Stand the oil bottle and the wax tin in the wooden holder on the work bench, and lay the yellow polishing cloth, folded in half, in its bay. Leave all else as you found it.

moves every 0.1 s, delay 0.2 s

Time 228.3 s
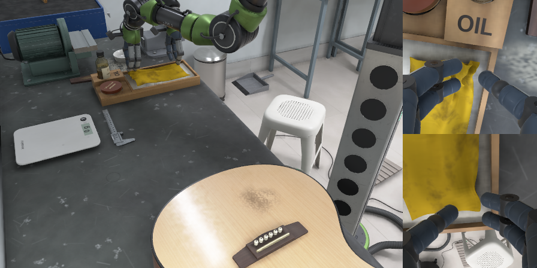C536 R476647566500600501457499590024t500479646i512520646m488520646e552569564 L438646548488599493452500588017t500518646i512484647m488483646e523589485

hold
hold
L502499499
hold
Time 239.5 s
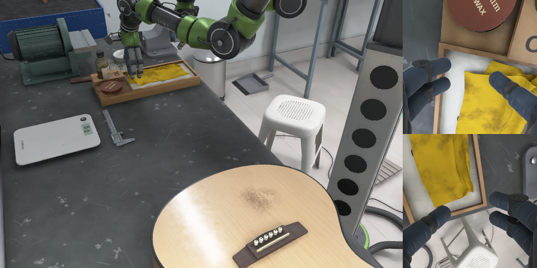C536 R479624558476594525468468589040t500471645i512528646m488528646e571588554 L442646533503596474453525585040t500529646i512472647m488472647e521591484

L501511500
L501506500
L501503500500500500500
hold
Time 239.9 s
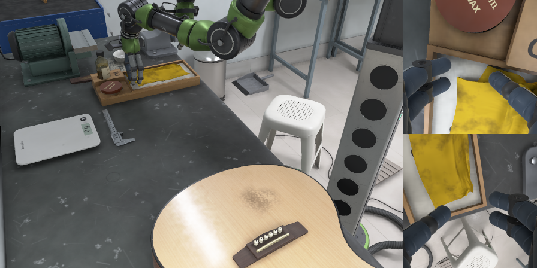C536 R479624558476594525468468589040t500471645i512528646m488528646e571588554 L442649533503597475452523585039t500529645i512472647m488472647e521591484

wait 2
L502501498
L503502496498501499500t500502500
R501499500 L504502494
L505501494497501499500
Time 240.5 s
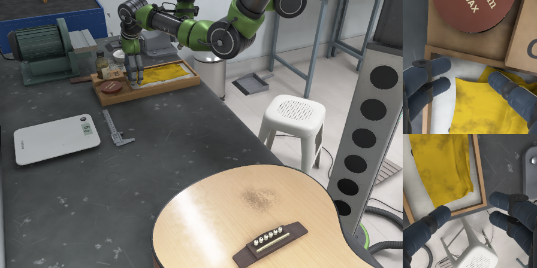C536 R480624558476594525468468589040t500471645i512528646m488528646e571588554 L442649533503597475452523585039t500528645i512472647m488472647e521591484

L506500493497500499500t500502501
L506500493
L506500493498500499500
L506500492498500499500
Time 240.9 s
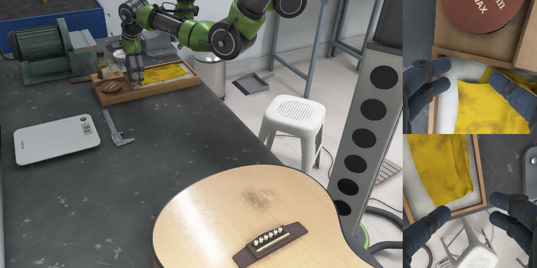C536 R479624558476594525468468589040t500471645i512528646m488528646e571588554 L443649531503596472453526584040t500529645i512472647m488472647e522591483

L506500492497500499500
L506500492497500498500t500501501
L506500493
L505500493498500499500
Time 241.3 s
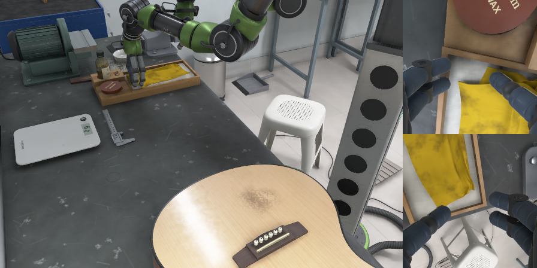C536 R479624558476594525468468589040t500471645i512528646m488528646e571588554 L445649529504595470453528584040t500530646i512472647m488472647e523592482

L505500494498500499500
L504500494
L504500496498499499500
L503500497
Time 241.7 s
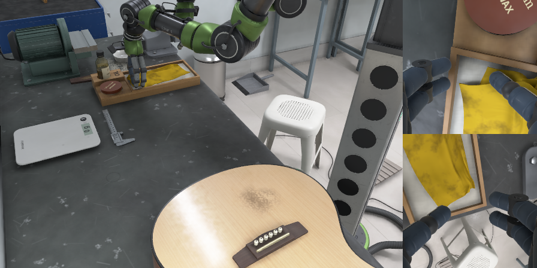C536 R479624558476594525468468589040t500471645i512528646m488528646e571588554 L446648527505595469454530584040t500530646i512472647m488472647e524592482

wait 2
Lt500500499
hold
L501495500503500499500t500494500i500505500m500505500
L500487501509500498500t500495500
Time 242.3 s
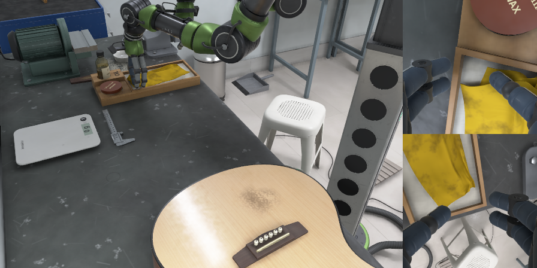C536 R479624558476594525468468589040t500471645i512528646m488528646e571588554 L446649526506594468453531583040t500529645i512472647m488472647e524593482

L498483505516500498500i500505500m500505500
L496487512520500497500t500495500i500505500m500505500
L494496518521500497500t500499500i500501500m500501500
L492503522520500496500t500493498i500505499m500505499
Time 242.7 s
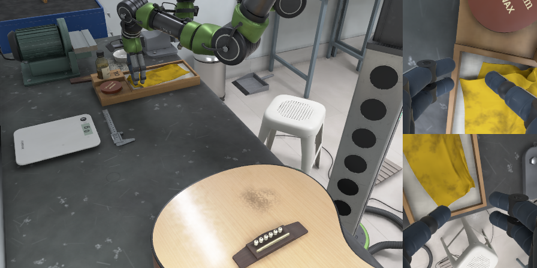C536 R479624558476594525468468589040t500471645i512528646m488528646e571588554 L446645528508598483454519587030t500524645i512478647m488477647e524593479

L493509519516500497500t500498500i500502500m500503500
L496513513510500498500t500493498i500506499m500505499
L499514506t500500501i500501500m500501500
L501513502t500494498i500505498m500505498
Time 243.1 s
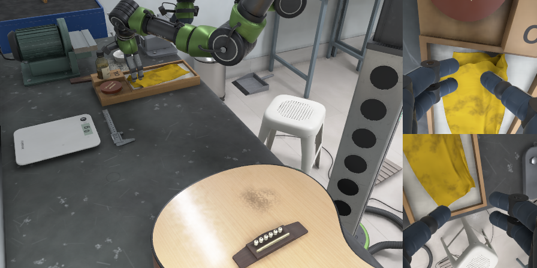C536 R479624558476594525468468589040t500471645i512528646m488528646e571588554 L443647535512599502455504589021t500519645i512481646m488481646e521592478

L501508501t500502501i500499500m500499500
L501504500t500502501m500499501
Li500497501
Lt500503501
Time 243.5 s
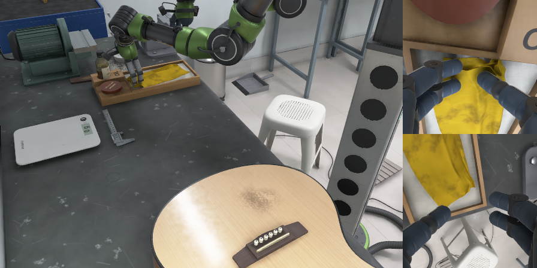C536 R479624558476594525468468589040t500471645i512528646m488528646e571588554 L443651536512599504454502589018t500518645i512483646m488483646e521592478

Li500497501
Lt500503501
L501501500499500499500i500497502
L501502500498499495500t500503501i500497502
L501503500497499494500i500497502
Lt500503501i500496501
Lt500504501i500496501
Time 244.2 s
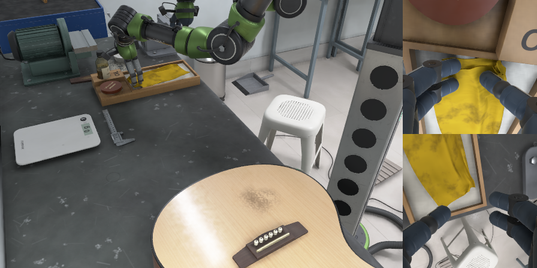C536 R480624558476594525468468589040t500471645i512528646m488528646e571588554 L442651536515599503454504589020t500519645i512482646m488481647e519591479

hold
hold
L502503499t500514501i500488501m500492500
L502503500500500499500t500524501i500478500m500485500
L501503500501500499500t500526500i500476499
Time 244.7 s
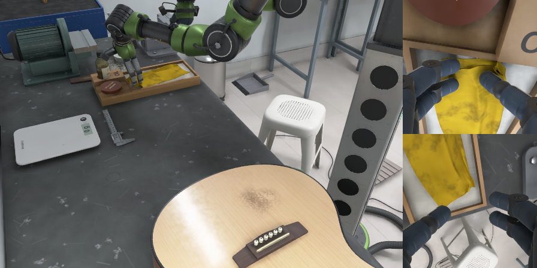C536 R480624558476594525468468589040t500471645i512528646m488528646e571588554 L442651536517599502454507589022t500519645i512480647m488480647e518590480

L501503501t500524500i500481499
L501503502501500500500t500517499i500498499
Lt500511500i500505500
L502503503t500505500i500508500
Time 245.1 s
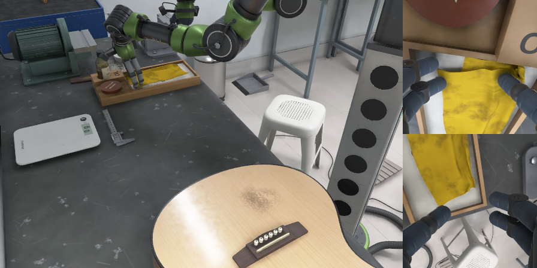C536 R480624558476594525468468589040t500471645i512528646m488528646e571588554 L442651536517598503454505589064t500543645i512458646m488467647e518590480

L501502502500500500500t500500501
L501503502t500497501
L501503502t500500501m500503499
L502503502t500489500i500508499m500509498
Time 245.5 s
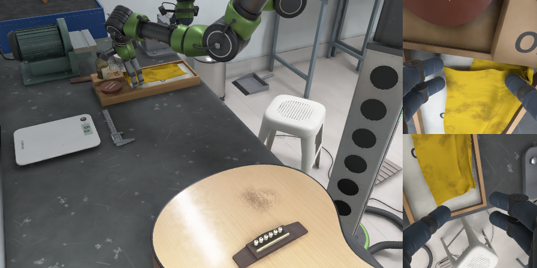C536 R479624558476594525468468589040t500471645i512528646m488528646e571588554 L442651537517598505454504589062t500545645i512465646m488466647e518590480

L502503502t500480498i500515498m500516497
Lt500476496i500518497m500517496
Lt500479496i500515497m500515497
Lt500506502i500488502m500487502
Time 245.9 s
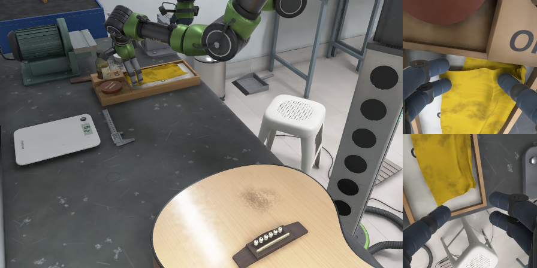C536 R479624558476594525468468589040t500471645i512528646m488528646e571588554 L441651538517598505454503589034t500529643i512477645m488479644e517590480

L502500500500500500500t500515504i500481503
Lt500519505i500477504
L502502499t500515503i500483502
Lt500512502i500489501
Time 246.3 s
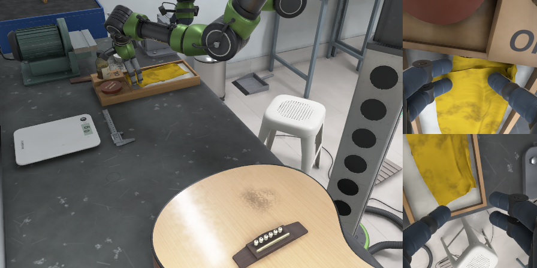C536 R480624558476594525468468589040t500471645i512528646m488528646e571588554 L442651538517599505454503589047t500532645i512466646m488469646e517590480

Lt500509501i500498500
Li500506499
Lt500505500i500508499
Lt500504500
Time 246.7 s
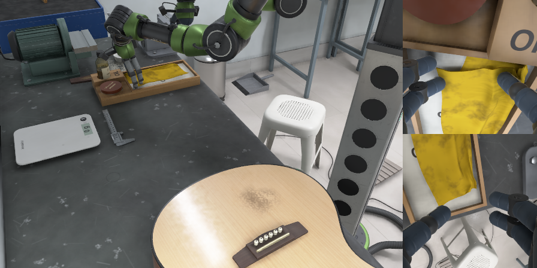C536 R480624558476594525468468589040t500471645i512528646m488528646e571588554 L441650538516599506454503589059t500539646i512459647m488467646e517590480

L501500500500500500500t500501500m500503501
L501500500498500500500t500489500i500509500m500511501
L502502501495500499500i500512500m500512500
L503502501494500499500t500488499i500512500m500512500
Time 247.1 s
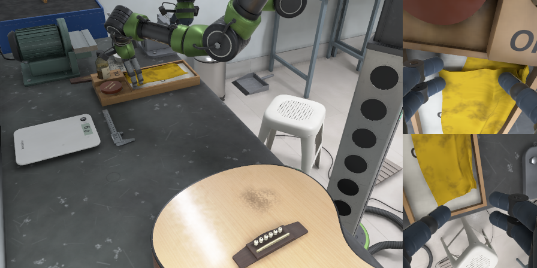C536 R479624558476594525468468589040t500471645i512528646m488528646e571588554 L441650538516599506454502589054t500538646i512466647m488469647e518590480

L504503499495500499500t500487499i500512500m500506499
L504503498t500487500i500505500m500505500
L503502498497500500500i500505500m500504500
L502502499497500500500t500496500i500504500
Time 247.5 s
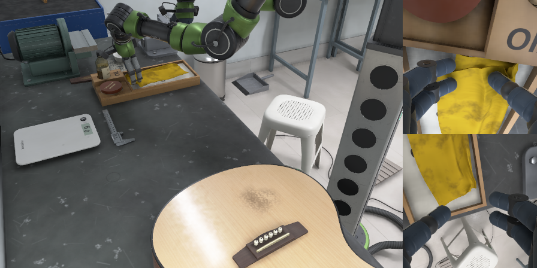C536 R480624558476594525468468589040t500471645i512528646m488528646e571588554 L441650538516599501454507588027t500523645i512479647m488480646e517590481

L502502499t500498499i500504499m500503499
L502502499498500500500t500490496i500510497m500509497
L503502499498500500500t500483493i500514495m500514495
L503501499498500500500t500483493i500514495m500514495
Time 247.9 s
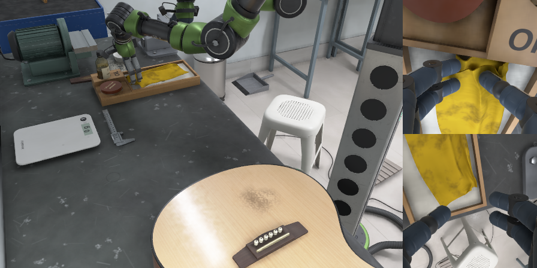C536 R479624558476594525468468589040t500471645i512528646m488528646e571588554 L441651538516599499454508588015t500517644i512484646m488485646e517590481

L502500500t500491496i500508497m500508497
L501499500499500500500t500499501i500502500m500502500
Lt500502502i500500501m500500501
Lt500504503i500498502m500498502
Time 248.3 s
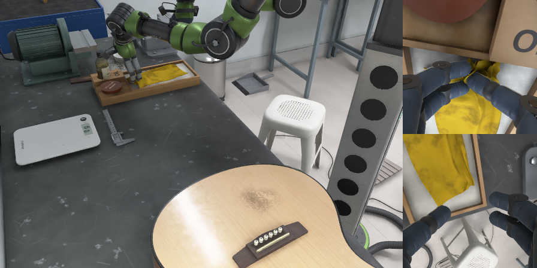C536 R479624558476594525468468589040t500471645i512528646m488528646e571588554 L442651538516599497454510588000t500506640i512492643m488493643e517590482

L502500500
L502500500500499500500t500504502m500498501
Lt500503502i500498501
Lt500504502m500498501
Li500497501
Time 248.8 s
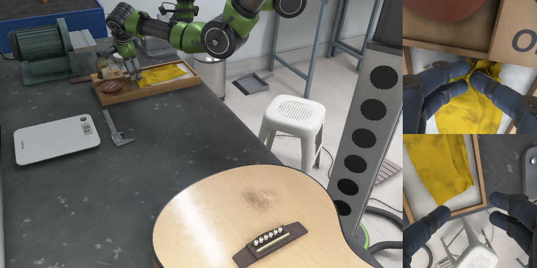C536 R479624558476594525468468589040t500471645i512528646m488528646e571588554 L442651538516599497453510588001t500509643i512491645m488491645e517589482

Li500498501
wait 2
L501499500
hold
Li500499501
Lt500503501
L501499500
Lt500502501
hold
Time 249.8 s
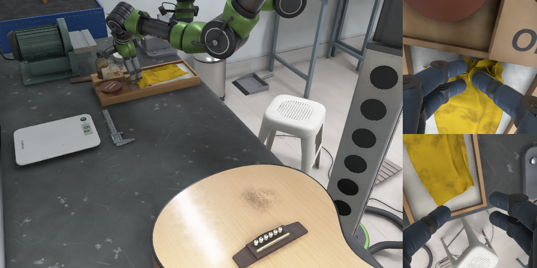C536 R479624558476594525468468589040t500471645i512528646m488528646e571588554 L442651538516599497453510588005t500512644i512489646m488490646e517589482

hold
L502501499502500501500m500499500
L502502498504500503500t500507501i500494500m500494501
L502502498505500503500t500516502i500485501m500485501
L502502498505500502500t500521502i500479501m500479501
L502502498t500520501i500480500m500482500
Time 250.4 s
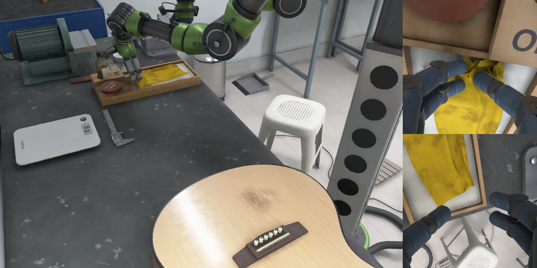C536 R480624558476594525468468589040t500471645i512528646m488528646e571588554 L442651538514599501453506588013t500515644i512485646m488485647e519591480

L502503498502500501500t500517500i500484500
L502503499t500514500
Lt500511500i500496500
L503502499500500500500
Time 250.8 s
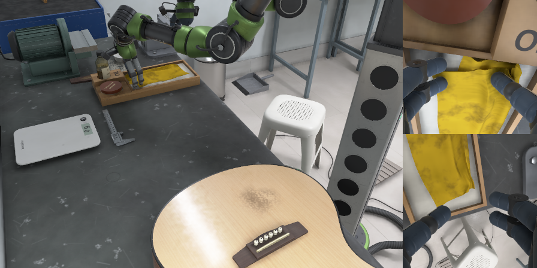C536 R479624558476594525468468589040t500471645i512528646m488528646e571588554 L442651537512599504453502588051t500535645i512467646m488468647e520592479

L503502498t500496500i500502500m500504500
Lt500484498i500509499m500510498
L503502498t500475495i500515497m500516496
L503502498t500477494i500516497m500515496
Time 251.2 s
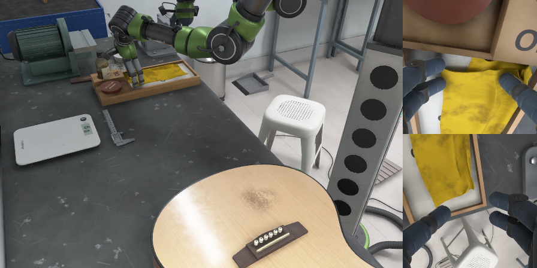C536 R479624558476594525468468589040t500471645i512528646m488528646e571588554 L442651537512599505453502588050t500535645i512467646m488470646e520592479

Lt500489498i500511499m500509499
L502500499501500500500t500501502i500503501m500502501
L502499499t500509505i500496503m500496503
Li500496503
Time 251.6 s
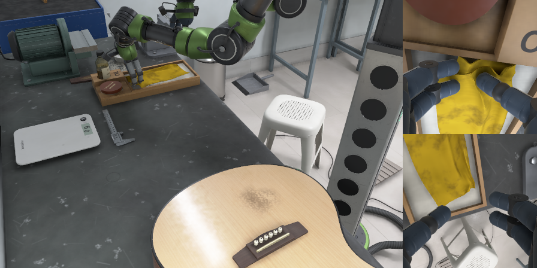C536 R479624558476594525468468589040t500471645i512528646m488528646e571588554 L442651537512599505453502588017t500516641i512482644m488483644e521592478

L502500499
Lm500499501
hold
hold
L502501500495500500500i500497501
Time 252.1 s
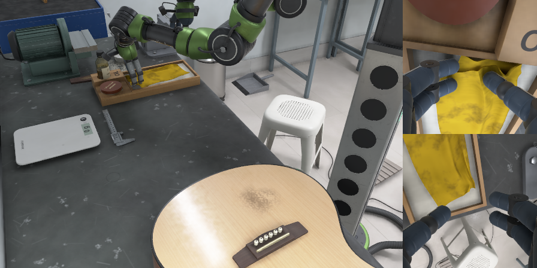C536 R480624558476594525468468589040t500471645i512528646m488528646e571588554 L442651536512599505453501588026t500523645i512481645m488480646e521592478

L502500501490500500500m500498500
L503499500488500499500t500502501i500496501m500497500
L503500498490500497500m500497500
L504500495t500502501
L505501493497500498500
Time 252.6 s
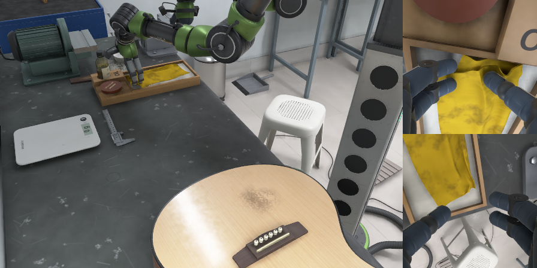C536 R480624558476594525468468589040t500471645i512528646m488528646e571588554 L443650536512599496453510588029t500524645i512478646m488478646e519591481

L507502491t500502501m500499500
L507502491
L506502492
L505502493
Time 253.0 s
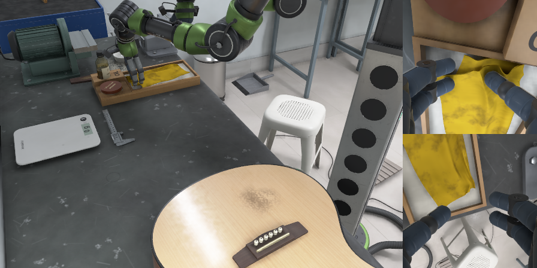C536 R479624558476594525468468589040t500471645i512528646m488528646e571588554 L444650534514599493453513587031t500525645i512477646m488476646e520591480

L504499496
L503496497499500500500
L503488499499500503500
L502481502500501507500
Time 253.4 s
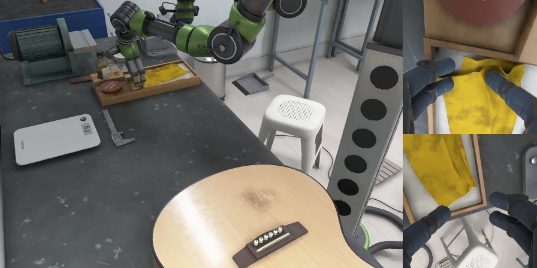C536 R479624558476594525468468589040t500471645i512528646m488528646e571588554 L445650532514599493453513587032t500526646i512477646m488476646e521592479

L497477511501502513500
L492478519502502516500t500499499
L490483522502502515500
L490488520502501512500
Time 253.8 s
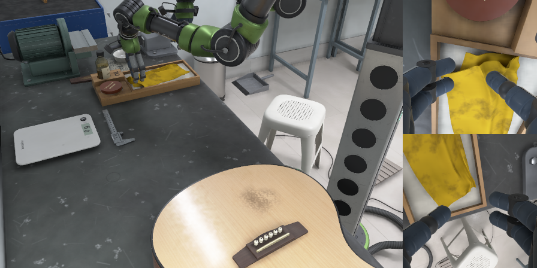C536 R479624558476594525468468589040t500471645i512528646m488528646e571588554 L444644534504600493453508588033t500526646i512477646m488476646e525594479

L494494513
hold
hold
hold
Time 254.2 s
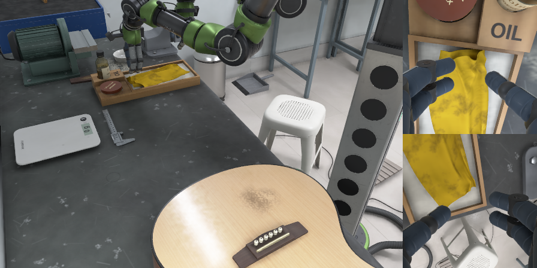C536 R479624558476594525468468589040t500471645i512528646m488528646e571588554 L440641540492599495454501589032t500525645i512477646m488476646e526594480

L508499491497501497500
L515500483494501493500
L524500473491501489500
L529501468489501486500
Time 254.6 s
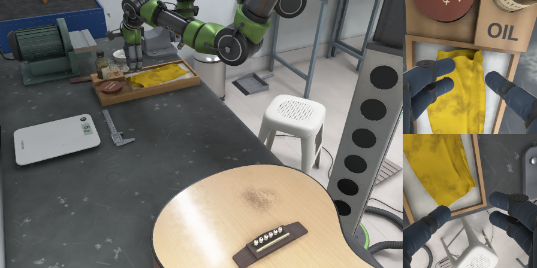C536 R479624558476594525468468589040t500471645i512528646m488528646e571588554 L442640539493600493454503589032t500525645i512477646m488476646e526594480

L530503466488501485500
L528506469488501485500
L520510478492501490500
L512512488
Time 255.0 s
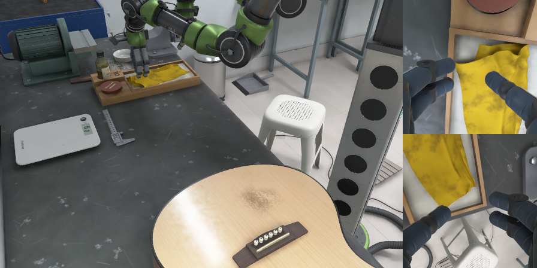C536 R479624558476594525468468589040t500471645i512528646m488528646e571588554 L451641528509598481457521588032t500525645i512477646m488476646e527595478

L506509495498500498500
hold
hold
hold
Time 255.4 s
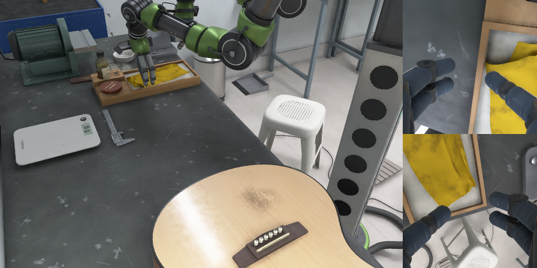C536 R479624558476594525468468589040t500471645i512528646m488528646e571588554 L455645523515596475459529587032t500525645i512477646m488476646e528595477

L501504501
L502509501
L502511501
L502509501
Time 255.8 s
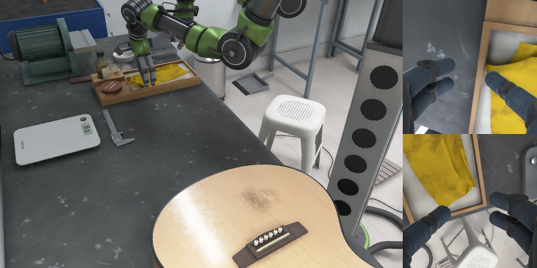C536 R479624558476594525468468589040t500471645i512528646m488528646e571588554 L455647523516595475459530586032t500525645i512477646m488476646e528595477

L501506501
hold
L500501501
L498501501t500501501
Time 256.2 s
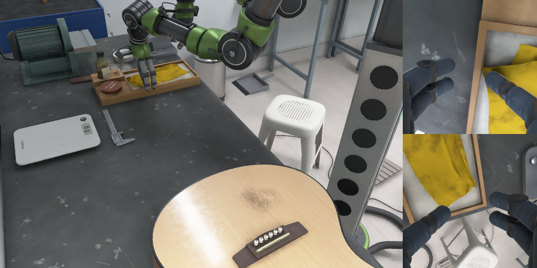C536 R479624558476594525468468589040t500471645i512528646m488528646e571588554 L455649524516595475459530586031t500524645i512477646m488476646e528595477

L496501501
L495500502
L493500502
L493500503t500503501
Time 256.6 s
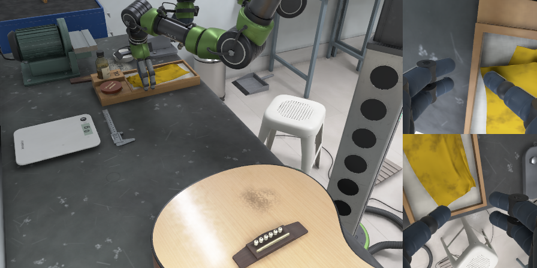C536 R480624558476594525468468589040t500471645i512528646m488528646e571588554 L454649524515596475459529587030t500523645i512477646m488476646e527594478

L492500503t500503501
L492500503t500504501
L492500503
L494501503t500504501
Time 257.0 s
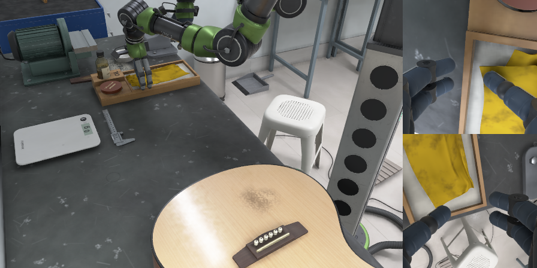C536 R479624558476594525468468589040t500471645i512528646m488528646e571588554 L451649525516596475459529587030t500524645i512477646m488476646e524593479

L496501502
Lt500505501
hold
hold
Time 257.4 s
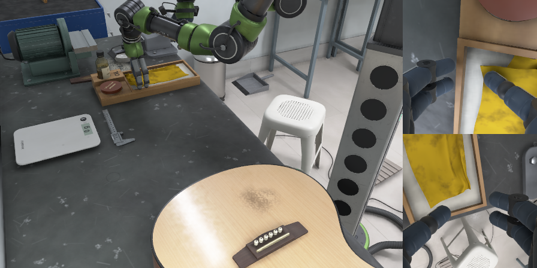C536 R480624558476594525468468589040t500471645i512528646m488528646e571588554 L449649526516596475459529587030t500524645i512477646m488476646e522592480

L503501500t500505501
L505501500500499500500
L508501500t500505501
L510501499
L511501499
L511501499
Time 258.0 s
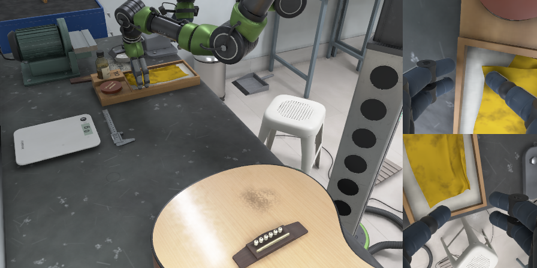C536 R479624558476594525468468589040t500471645i512528646m488528646e571588554 L450649526515596476459529586032t500526645i512477646m488476646e523593480

L508498500
L505494500500500500500t500502501
L502486500503500503500
L500480503506500506500t500499500
